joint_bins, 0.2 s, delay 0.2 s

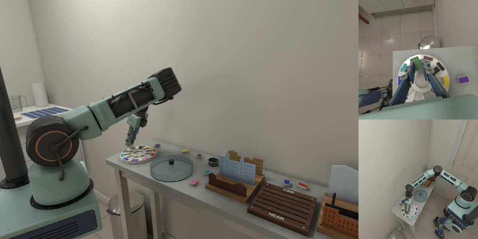R joints -4 73 72 88 128 -54 -46, 358 497 74, -24 36 -90, 83 55 0, 21. Torso joints 366. Base. Camera 59 -591 504, 47 84 -28, 87 -50 -4

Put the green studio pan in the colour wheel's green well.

128 130 127 129 126 128 123 29 128 128 128 128
